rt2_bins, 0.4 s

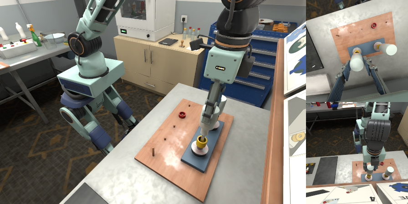R 613 -155 227, 0 0 -100, 16 99 0, 45. Camera 602 -504 517, -34 70 -63, 91 42 -2

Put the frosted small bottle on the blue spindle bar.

0 128 128 96 128 128 128 181
